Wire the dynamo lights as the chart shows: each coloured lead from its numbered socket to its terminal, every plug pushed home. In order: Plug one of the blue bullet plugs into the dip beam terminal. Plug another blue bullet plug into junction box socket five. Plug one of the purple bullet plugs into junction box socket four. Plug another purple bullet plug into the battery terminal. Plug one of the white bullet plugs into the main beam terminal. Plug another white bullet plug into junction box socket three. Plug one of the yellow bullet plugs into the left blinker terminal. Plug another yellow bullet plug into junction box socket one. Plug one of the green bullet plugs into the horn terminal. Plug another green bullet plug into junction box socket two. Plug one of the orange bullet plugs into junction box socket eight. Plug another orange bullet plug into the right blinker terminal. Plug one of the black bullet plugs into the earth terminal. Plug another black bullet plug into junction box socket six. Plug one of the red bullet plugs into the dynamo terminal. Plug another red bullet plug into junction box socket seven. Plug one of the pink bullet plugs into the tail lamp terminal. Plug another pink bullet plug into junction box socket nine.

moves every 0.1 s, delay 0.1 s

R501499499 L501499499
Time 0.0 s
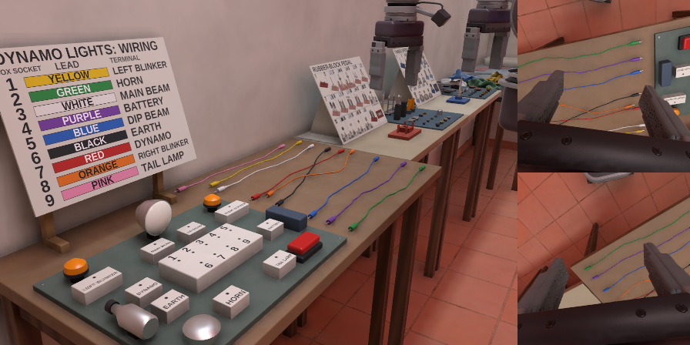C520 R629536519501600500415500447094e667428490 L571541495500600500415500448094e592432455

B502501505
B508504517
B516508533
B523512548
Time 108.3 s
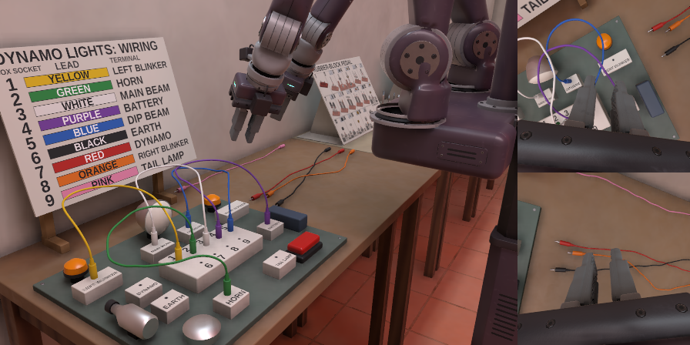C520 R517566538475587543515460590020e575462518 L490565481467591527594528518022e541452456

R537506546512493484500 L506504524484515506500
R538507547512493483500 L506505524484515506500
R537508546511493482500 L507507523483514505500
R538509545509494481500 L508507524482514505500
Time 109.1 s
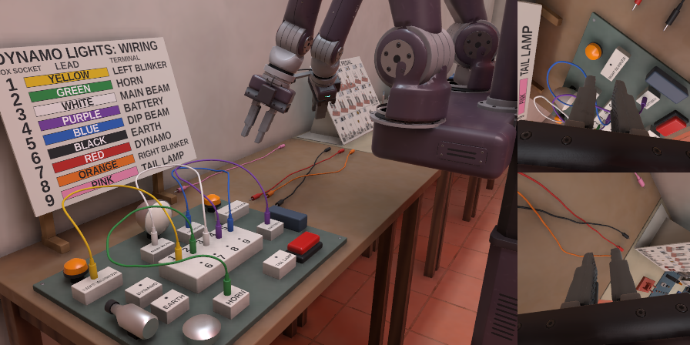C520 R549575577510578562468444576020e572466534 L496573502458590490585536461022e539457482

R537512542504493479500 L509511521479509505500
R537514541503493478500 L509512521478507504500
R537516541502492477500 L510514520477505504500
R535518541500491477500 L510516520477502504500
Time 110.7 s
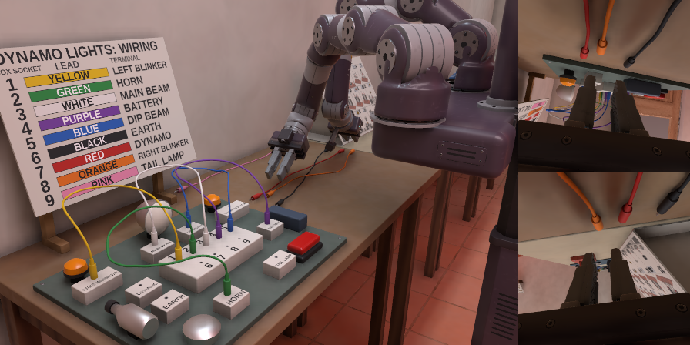C520 R579604618540558571413500549020e564502569 L509603526460557428588500452022e544517526

hold
R500499498 L499500498
R499499497
L499499498
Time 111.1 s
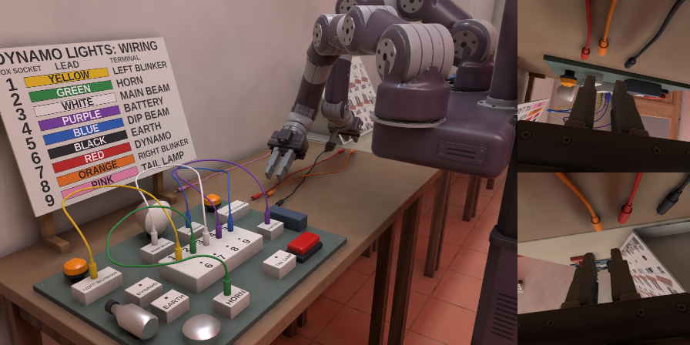C520 R578604617540558571413500549020e564502569 L509604525460557428588500452022e544517526

hold
hold
hold
R502504499500500500507 L499503500
R503509499 L498507501
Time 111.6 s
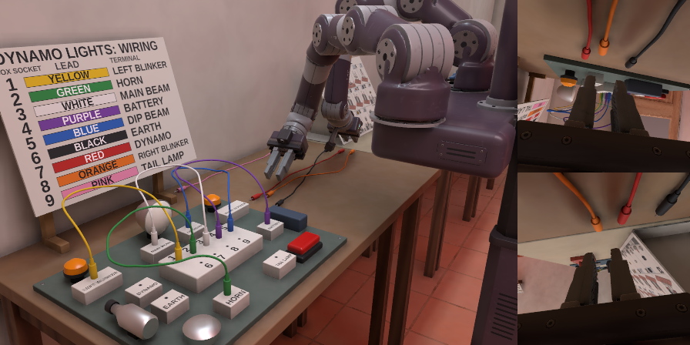C520 R578604617540558571413500549021e564503569 L508604525460557428588500452022e544517526

R503515500 L498513501
R502519500 L498517501500499500500
R502518499 L499516500
R501512498 L500512499
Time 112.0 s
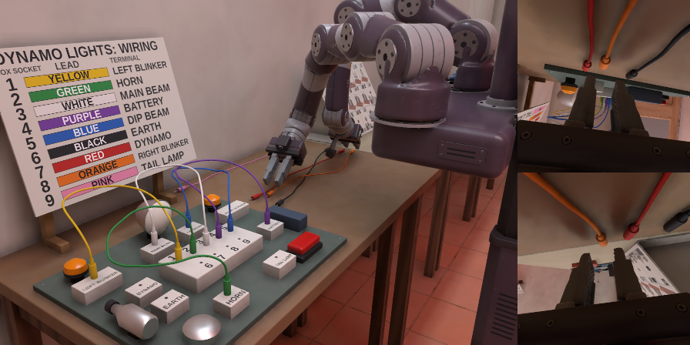C520 R580612618540558571413501549027e563511570 L507610527461557428588500453022e543525526

R500505498 L502508498
L504504497
L503503497
L501503498
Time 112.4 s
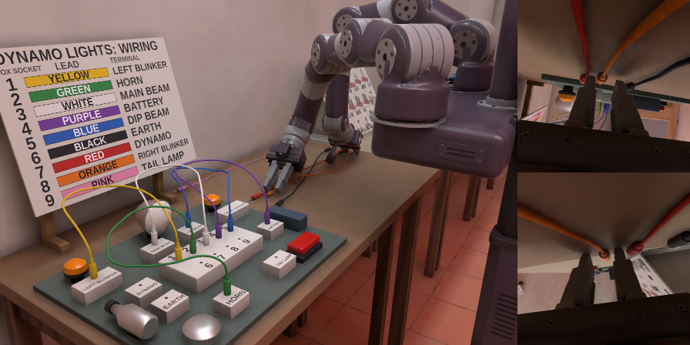C520 R580614617540558571413500549027e563512570 L508613526461557428588500452022e544527526

hold
hold
R500499499500500500473 L500500499500500500478
hold
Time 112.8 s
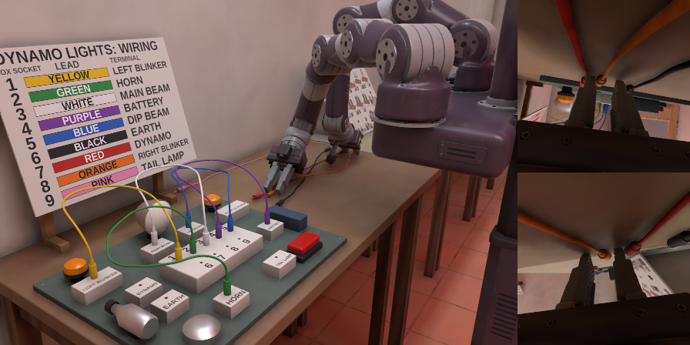C520 R580614617540558571413500549012e563512570 L508614526461557428588500453010e544528526

hold
hold
hold
hold
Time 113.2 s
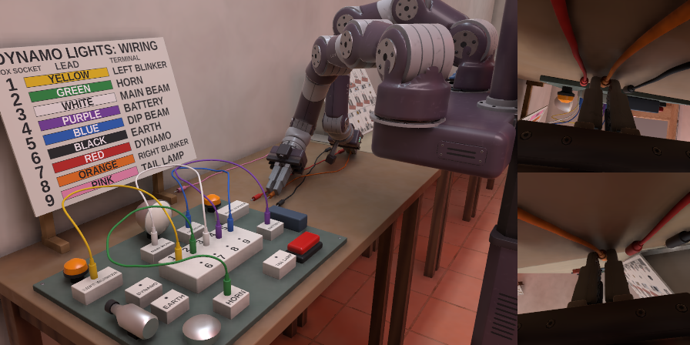C520 R580614617540558571413500549010e563512570 L508614526461557427588500453010e544528526

R496487494502501504500 L497487494502497503500
R492476488503503509500 L494475489504494508500
R489472484503507516500 L492471485508492514500
R488475483504512523500 L491473484512491519500
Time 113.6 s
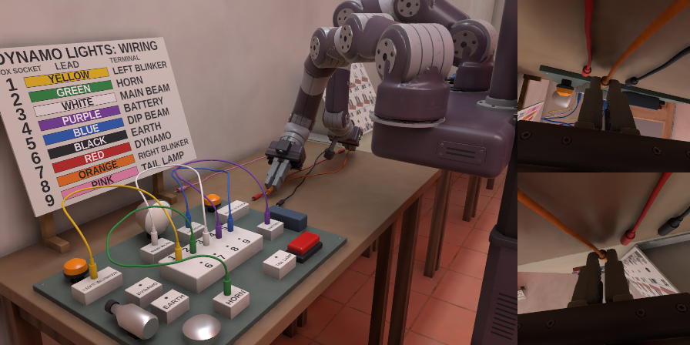C520 R577608614536559572415491551010e563503566 L506608523460557428590509458010e542518526

R488478484502514526500 L491476486515492519500
R487481484500514527500 L491479487516494517500
R487484483498515527500 L491482487517496514500
R486485482497515526500 L491483486519497511500
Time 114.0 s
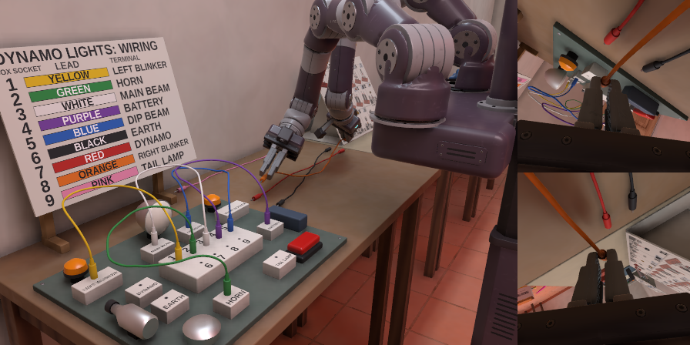C520 R571599607524571566441457568010e567489561 L502597517451562439586544475010e541501521

R483483477493514526500 L490482483520499505500
R478481471489512526500 L489480479522501500500
R473479465486508525500 L488479473524500495500
R469478459484506524500 L488479469526499491500
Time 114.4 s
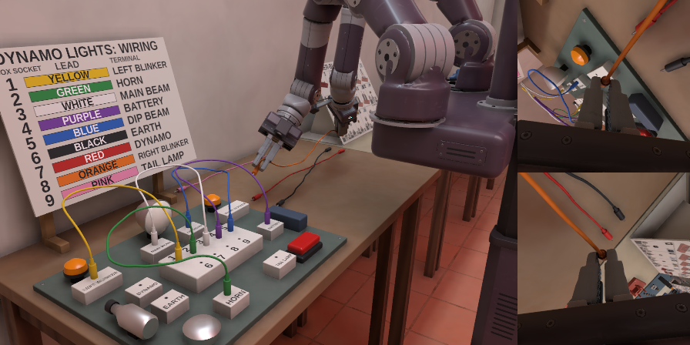C520 R561591595504585552472451582010e575475554 L497589508450578463586550492010e537480508

R466478455482504522500 L489480466526495490500
R465480454480502520500 L490481464526491490500
R466482453480499516500 L490482463524491489500
R465483452481494513500 L492483462522493490500
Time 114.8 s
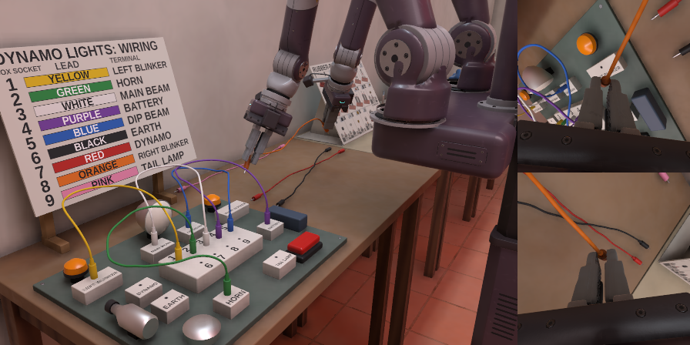C520 R546583576480594529487469594010e583465546 L492581493467594493592534518010e531463480

R464485451482489510500 L493484461520495491500
R465486450483485508500 L494486460519497492500
R465487450485483507500 L494488460517498494500
R465487449486482506500 L496489459516497495500
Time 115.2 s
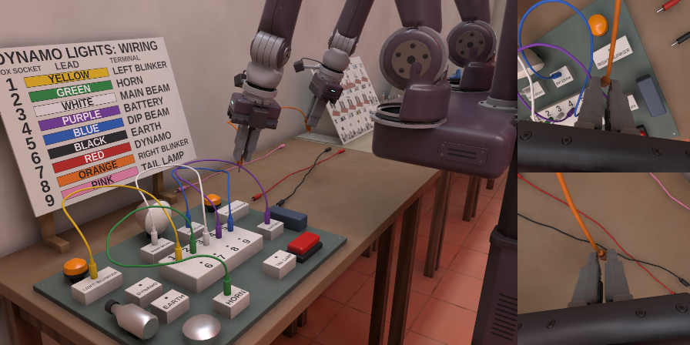C520 R531577554466594501471489595010e581462542 L489575475478595520594516530010e529456458

R466488449486482505500 L498490458516497496500
R467490449487482504500 L500491456515497498500
R467491450488481504500 L502493455514497499500
R467492450490480505500 L504494455512497499500
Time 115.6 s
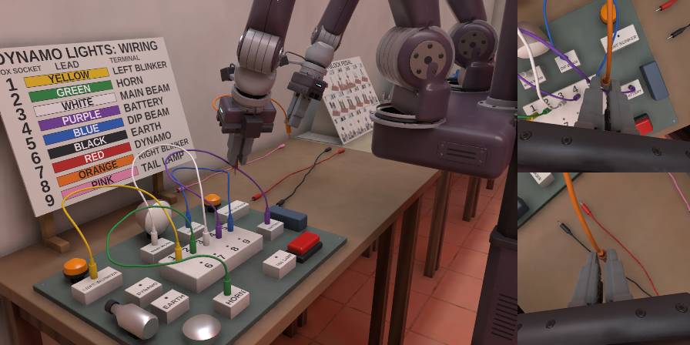C520 R518574535464591478450502587010e573463538 L488571459480590539593506535010e527456439

R467493451493481506500 L506495454509496500500
R467494451495482506500 L507497454507494501500
R468496452496484507500 L507499457505490501500
R468498453497487507500 L506501462503488501500
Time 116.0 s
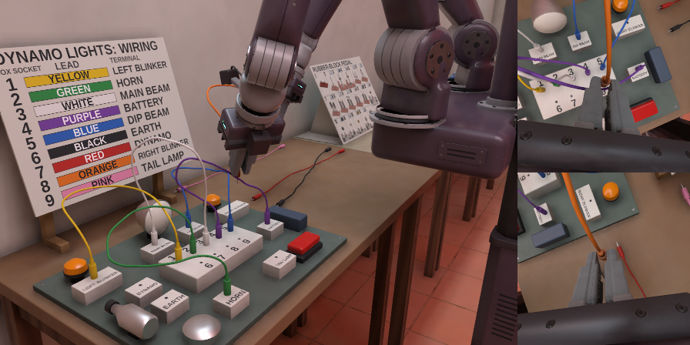C520 R501572512467585459426504567010e564470532 L491569436474583550589500545010e529459424

R471504457498490506500 L501507476501490501500
R476512464498494505500 L495515491500492500500
R482525474499497503500 L493525503
R489536483 L493533509499498500500
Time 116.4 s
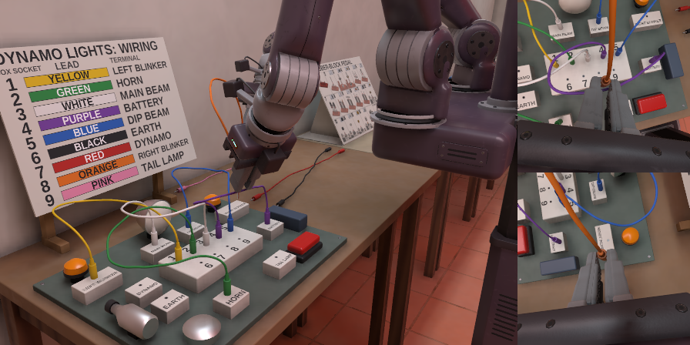C520 R491576497467582454419501559010e556480524 L490574430469582548584500555010e527464418

R495542491499500501500 L495539507
R498542497 L499541503
R501537500 L501537501
R502528500 L501528500
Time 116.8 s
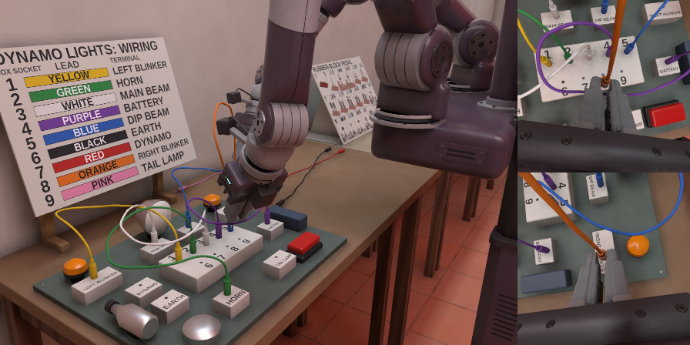C520 R488596493467582453419501559010e550494523 L488593433468582548583500556010e518478413

R502516501 L502515501
hold
hold
hold
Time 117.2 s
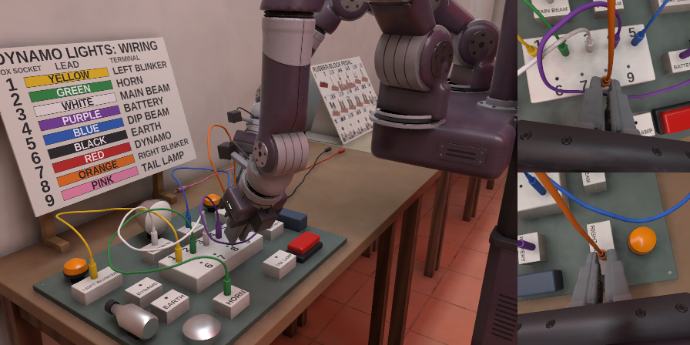C520 R488600494466582453419500559010e549497523 L488597433468582548583500556010e517482413

hold
hold
hold
L502499501
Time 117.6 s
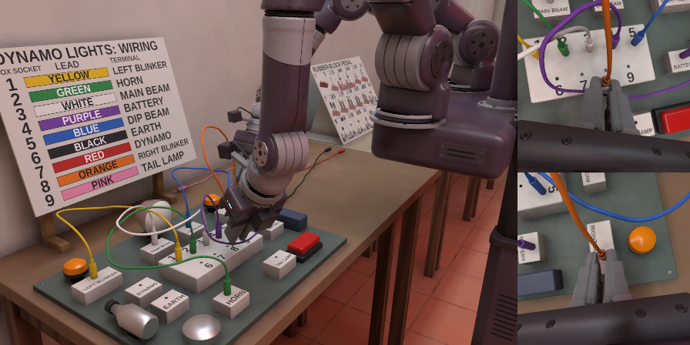C520 R488600494466582453419500559010e549497523 L488597433468582547583500556010e517482413

R502499501
L502499500
hold
hold
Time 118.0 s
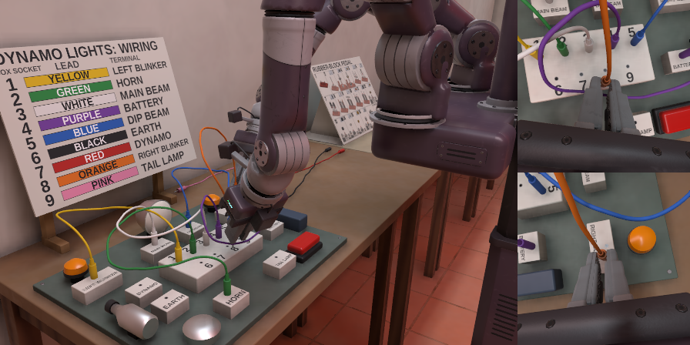C520 R488600494466582453419500559010e549497523 L488597433468582547583500556010e517482413

hold
R498499497 L498499506
R495499494 L496499511
R494499493500500501500 L495499511
R494498494 L496500509500500500500
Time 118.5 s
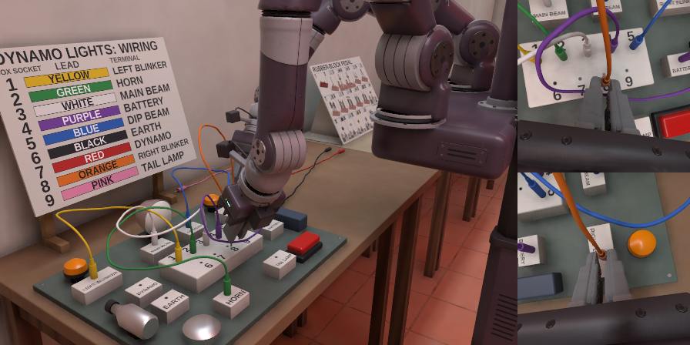C520 R486600492466582453419500559010e549498522 L486597436468582547583500556010e515482415

R497499496 L498501506
R501501499 L500502503
R502502500 L502503501
R502504501 L502504500
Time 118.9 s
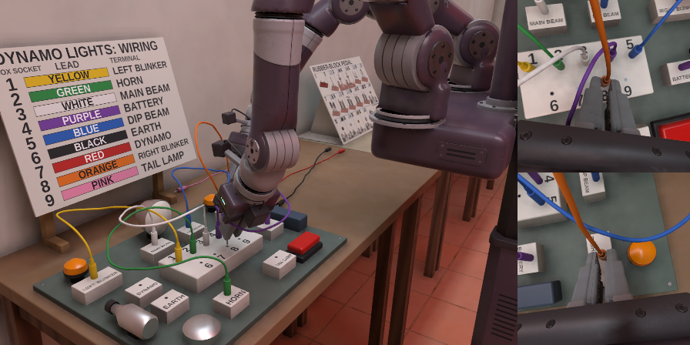C520 R485601491466582453419500559010e548499521 L485598438468582547583500556010e514483416

R501505501 L501504500
R501504500 L501504500
R502503500 L502503500
hold
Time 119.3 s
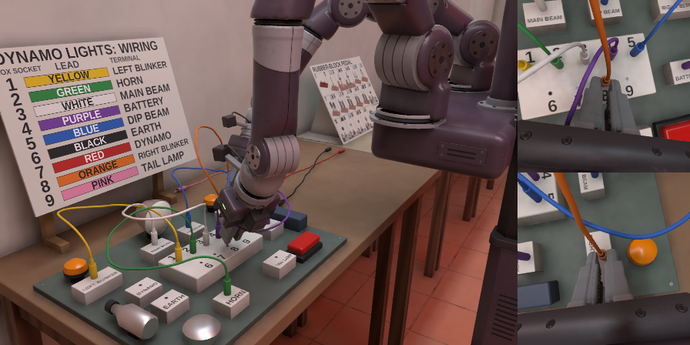C520 R485603491466582453419500559010e548501521 L485600438468582548583500556010e514485416

L502501500499500499500
hold
hold
R502504500 L502503500
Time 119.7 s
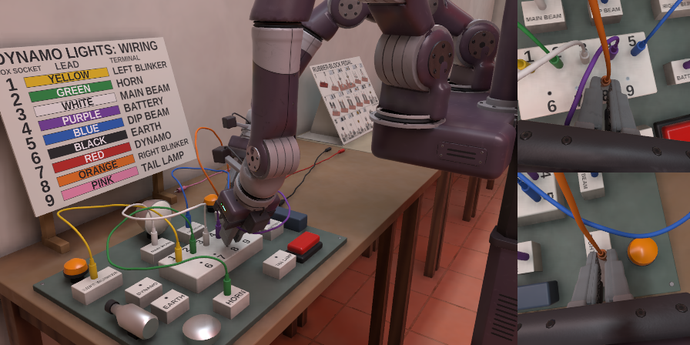C520 R485603491466581453419500559010e548501521 L485600438468582547583500556010e513485416

R502507500 L502506500
R502508500 L502508500
R502510500 L502510500
R502509500 L501508501
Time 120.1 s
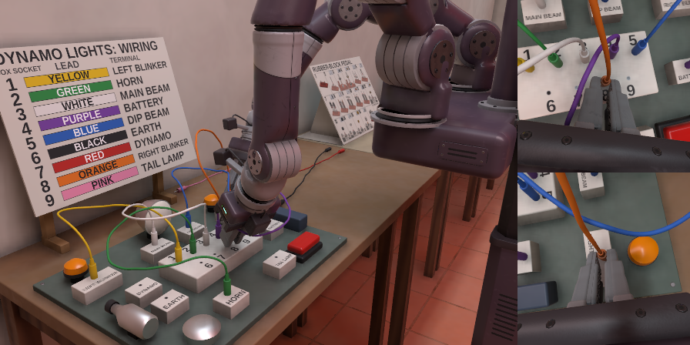C520 R485605491465581453419499559010e548503521 L485602438467581548583501556010e513487415

R502506500
hold
hold
R502501500 L501502501
R502498500 L501498501
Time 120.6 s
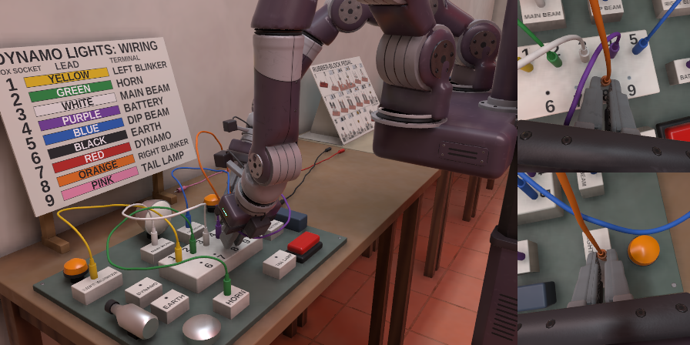C520 R485605491465581453419499559010e548503521 L485602438467582548583500556010e513487415

R502497500 L502497500
hold
hold
hold
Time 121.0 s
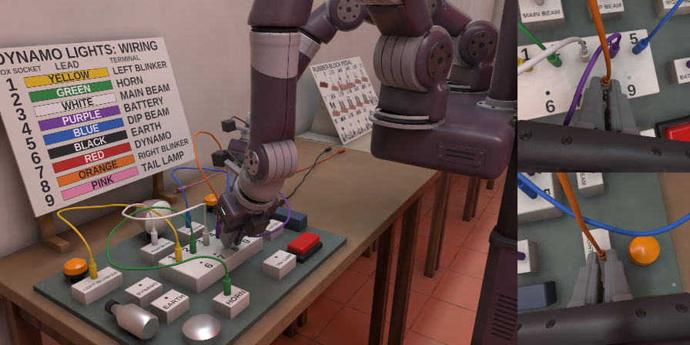C520 R485605491466582454419500559010e548503521 L485602438469583547583500556010e513486416

hold
hold
hold
hold
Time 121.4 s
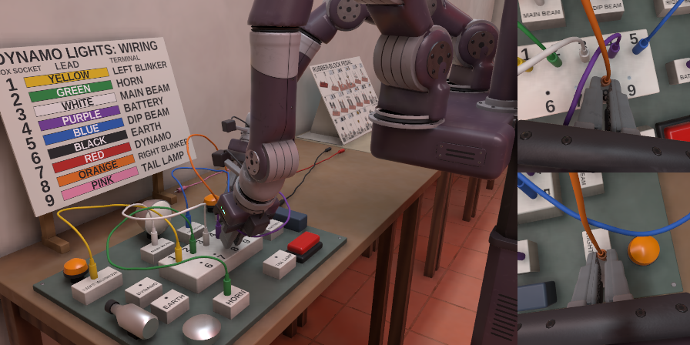C520 R485605491466582454419500559010e548503521 L485602438469583547583500556010e513486416

hold
hold
hold
R502497500499500500514 L502497500501500501514
